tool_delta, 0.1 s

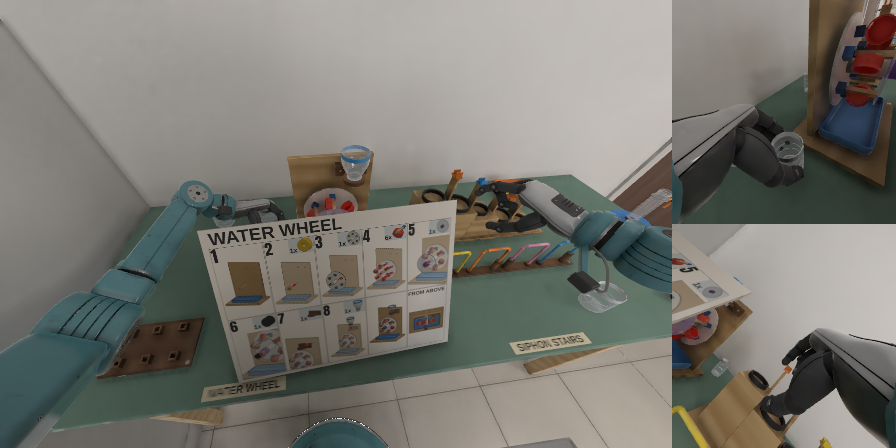R 313 312 345, -38 71 60, -37 -71 60, 38, tips 15 10 124, 15 83 125, 7 44 74. L -168 476 431, 50 83 -24, -42 0 -91, 36, tips 15 -19 124, 21 -70 125, 4 -71 125. Base. Head -6 46. Camera 1293, 0 72 69, 100 0 0

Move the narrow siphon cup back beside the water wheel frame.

R500500500t500500500i500500500m500500500 L502501498500500500485t500493499i500505499m500503499 B500500500
